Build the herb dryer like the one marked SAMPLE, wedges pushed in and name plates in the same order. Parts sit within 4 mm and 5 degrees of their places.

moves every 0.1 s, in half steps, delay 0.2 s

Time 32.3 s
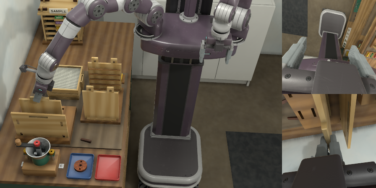C546 R403811534465594501497500400009e465712566 L586765553500600500400500505094e613667601

R502480500
R504458501
R506434501
R511424507
R520428523500506500500
R527444543500514500500
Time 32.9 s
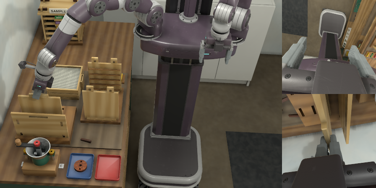C546 R404802534465594501497500400009e468705568 L586765553500600500400500505094e613667601

R538470568500528500500
R548488587502542500500
R552496587502558500500
R553496577500570498500
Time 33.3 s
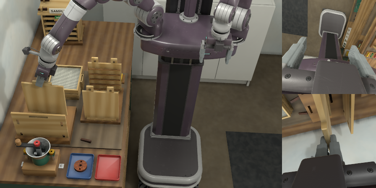C546 R410793544465594505483499402009e474695574 L586765553500600500400500505094e613667601

R551498567500576498500
R548498562500576498500
R546498559502576500500
R549498558502576500500
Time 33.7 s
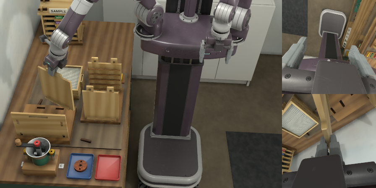C546 R420793560473594521437499422009e477691577 L586765553500600500400500505094e613667601

R549498558500576498500
R551498554500576498500
R563500547500568500500
R574502537500554500500
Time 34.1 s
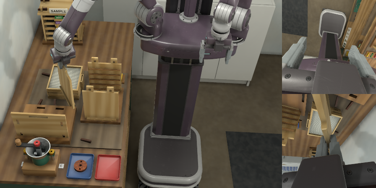C546 R430793571488594532406500466009e477690580 L586765553500600500400500505094e613667601

R575512523500536498500
R567524511502522498500
R544544504
R522558503500504500500
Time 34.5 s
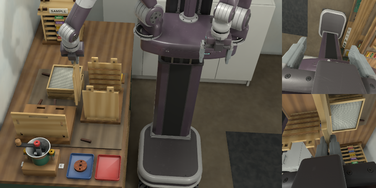C546 R444795578500594535400499500009e481688582 L586765553500600500400500505094e613667601

R508556502
R504540501
R504518501
R504504501
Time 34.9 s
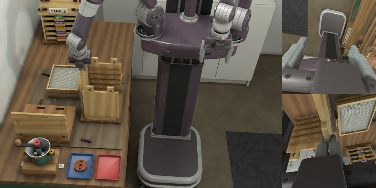C546 R448807578501594535400499503009e477694578 L586765553500600500400500505094e613667601

hold
hold
hold
R504500501
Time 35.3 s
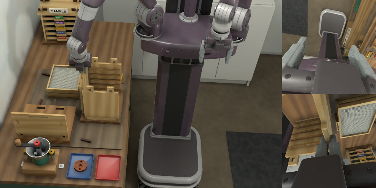C546 R448809578501594535400499503009e477695578 L586765553500600500400500505094e613667601

R508504502
R508508502
R506508501
R502508500
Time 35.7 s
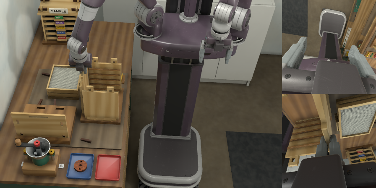C546 R449810578501594535400500503009e476696578 L586765553500600500400500505094e613667601

R502508500
R502508500
R502508500
R503508503
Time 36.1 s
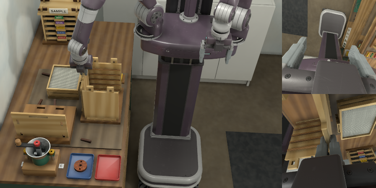C546 R449812578501594535400500503009e475698577 L586765553500600500400500505094e613667601

R503506503
R502502500
R502500500500500500525
hold
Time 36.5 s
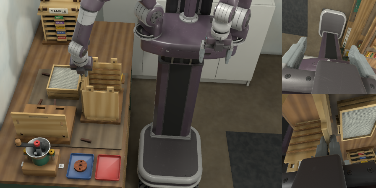C546 R449814578501594535400500503009e475699576 L586765553500600500400500505094e613667601

hold
hold
hold
hold
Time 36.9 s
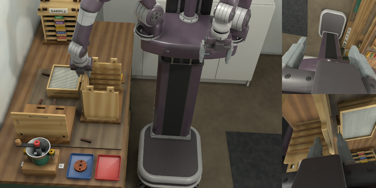C546 R449814578501594535400500503034e474699576 L586765553500600500400500505094e613667601

R503478495
R501458488
R498442489498506502500
R492440498497512503500
R489456514495518505500
